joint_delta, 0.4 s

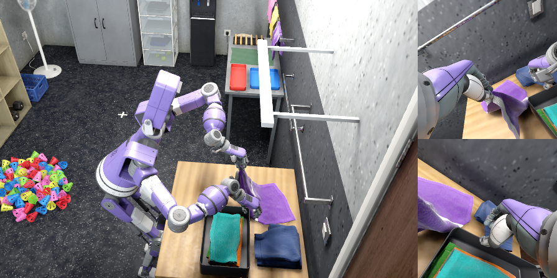R joints 95 49 -72 102 45 -71 57, 598 -199 925, 4 0 -100, 100 -4 4, 30, tips 15 25 124, 21 69 125, 4 69 125, -12 70 122. L joints 139 23 -107 116 49 -74 107, 540 -26 1057, 28 -13 -95, -96 -3 -28, 0, tips 15 -38 125, 22 -53 126, 9 -51 126, -13 -47 122. Torso joints 416. Base. Camera 473 -1353 2391, -6 75 -66, 100 10 2

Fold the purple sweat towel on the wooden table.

R495520503529499492512501t500500500i500500499m500500499r500500500 L499482510509514483518500t504459479i497523489m497513494r500500500 B500500500
